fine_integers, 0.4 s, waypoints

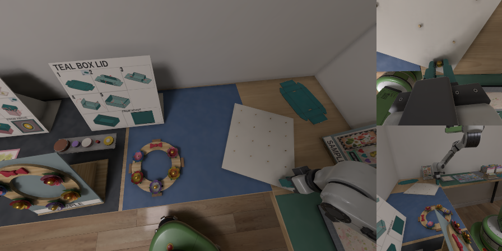R 684 -122 24, 0 0 -100, 70 -71 0, 22. Base. Head 29 66. Camera 495 223 573, 36 20 -91, 48 -88 0
68401,-12170,2400,-29046,-11908,-12,2220,0,0,0,4977,11484

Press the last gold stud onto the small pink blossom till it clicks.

68387,-12163,2422,-29036,-11996,-16,20,2,-10,-1,4903,11460
